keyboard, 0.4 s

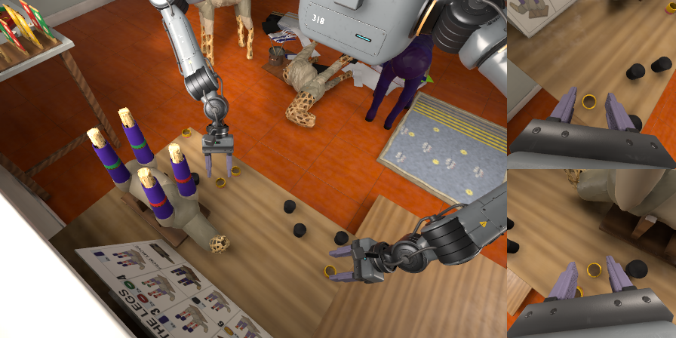R -84 765 502, 2 82 -57, -100 0 -4, 53. L 248 763 209, -57 82 8, 14 0 99, 53. Base. Camera 838, 3 83 56, 100 -3 0

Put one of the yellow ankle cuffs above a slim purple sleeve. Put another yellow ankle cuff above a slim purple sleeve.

R> d2 f1 s1 L> d1 f2
